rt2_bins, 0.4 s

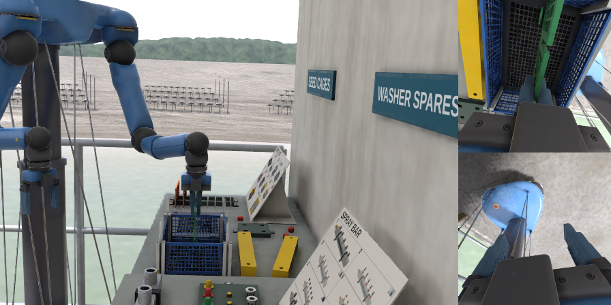R 165 -216 995, 0 0 -100, 0 -100 0, 94. L 566 76 993, 0 0 -100, -80 -59 0, 9. Base. Camera 1493 -1158 1459, -54 83 -17, 83 55 4

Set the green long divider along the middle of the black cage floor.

0 128 128 128 128 128 128 0 128 129 121 128 128 128 255 128 128 128
